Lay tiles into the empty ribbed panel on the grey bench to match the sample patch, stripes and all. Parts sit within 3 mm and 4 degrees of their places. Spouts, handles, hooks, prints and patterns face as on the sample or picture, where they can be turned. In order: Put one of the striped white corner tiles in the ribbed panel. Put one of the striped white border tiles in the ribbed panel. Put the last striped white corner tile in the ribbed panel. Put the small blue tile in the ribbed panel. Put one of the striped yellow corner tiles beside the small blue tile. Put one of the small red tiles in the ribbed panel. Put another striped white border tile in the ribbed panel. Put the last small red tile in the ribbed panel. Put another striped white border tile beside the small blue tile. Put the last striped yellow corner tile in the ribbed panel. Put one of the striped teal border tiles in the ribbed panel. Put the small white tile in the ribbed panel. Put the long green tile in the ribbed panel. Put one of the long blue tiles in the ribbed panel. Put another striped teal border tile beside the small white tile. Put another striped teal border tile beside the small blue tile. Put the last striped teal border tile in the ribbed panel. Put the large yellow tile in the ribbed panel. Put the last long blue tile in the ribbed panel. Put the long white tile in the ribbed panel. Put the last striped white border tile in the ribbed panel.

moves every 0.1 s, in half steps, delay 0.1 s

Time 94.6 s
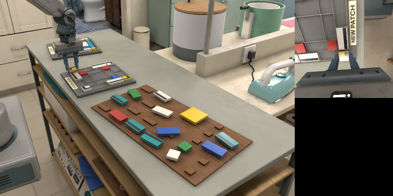C531 R410631537500600501415501448031e376521473

R500510500
R498512499
R498512499
R500510500
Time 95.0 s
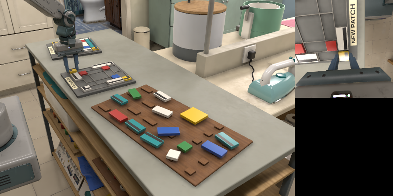C531 R410633537501600500415501448031e376523474

R500508500
hold
hold
hold
R500500500499500502512
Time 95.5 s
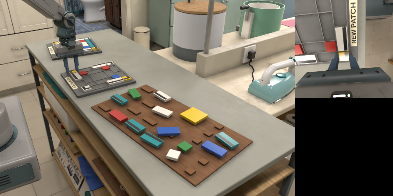C531 R410634537501600500415501448031e376523475

hold
R501500498500500500500
hold
R500492500
